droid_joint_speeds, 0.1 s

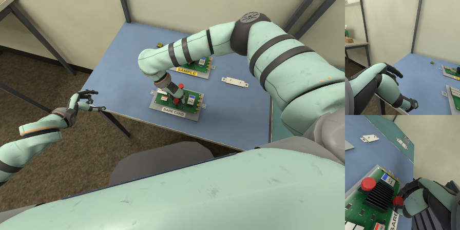R joints 79 27 -95 85 139 -120 -110, 369 -108 63, 0 0 -100, -71 -71 0, 18, tips 12 24 104, 20 54 105, 6 55 105. L joints 6 63 -34 130 23 -42 119, 400 183 130, 23 -73 -65, -95 -31 0, 42, tips 13 -2 104, 13 -77 105, 5 -36 62. Torso joints 305. Base. Head -14 63. Camera 85 -14 609, 37 -11 -92, -24 -97 2

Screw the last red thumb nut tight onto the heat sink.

[-0.17, 0.32, 0.18, -0.20, 0.35, 0.76, 0.81, 0.98, 0.011, 0.103, -0.069, 0.000, -0.055, -0.032, 0.002, -0.054, -0.032, 0.00, 0.00, 0.00, 0.00, 0.00, 0.00, 0.00, 0.48, 0.000, 0.000, 0.000, 0.000, 0.000, 0.000, 0.000, 0.000, 0.000, 0.000, 0.000, 0.000, 0.00, 0.00, 0.00]
